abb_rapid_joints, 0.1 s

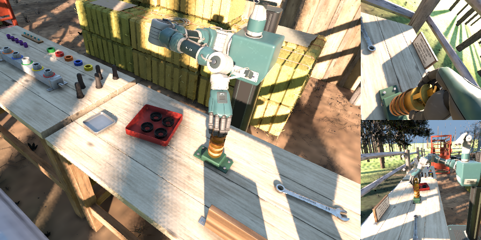R joints 108 24 -95 104 79 -62 48, 520 96 177, 1 -1 -100, 79 62 0, 50, tips 15 14 125, 21 79 125, 4 79 126, -12 80 122, -28 81 110. Torso joints 583. Base. Camera 1125 300 731, -65 -40 -65, -56 83 5
MoveAbsJ [107.8,24.2,-95.3,104.4,78.9,-62.0,48.1], vmax, fine, tool0;
g_MoveTo 49.5;
Set_thumb [15.0,14.3,124.7];
Set_index [20.7,78.5,125.3];
Set_middle [4.0,79.1,125.5];
Set_ring [-12.2,79.5,121.8];
Set_little [-28.0,80.9,109.7];
Set_torso [582.9];
Set_base [0.0,0.0,0.0];

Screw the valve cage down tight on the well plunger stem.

MoveAbsJ [101.9,26.5,-89.9,98.7,93.5,-57.5,12.4], vmax, fine, tool0;
g_MoveTo 49.7;
Set_thumb [14.8,14.4,124.7];
Set_index [20.6,78.4,125.3];
Set_middle [4.0,78.8,125.6];
Set_ring [-12.2,79.7,121.8];
Set_little [-27.9,81.1,109.7];
Set_base [0.0,0.1,0.0];
